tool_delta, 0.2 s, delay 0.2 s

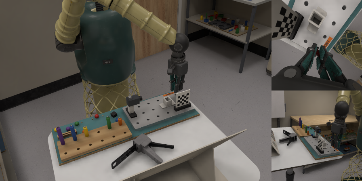R 158 710 992, 0 100 0, -62 0 79, 11. Camera 785, -3 59 81, 100 6 0

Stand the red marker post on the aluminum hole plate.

R500501505500500500490
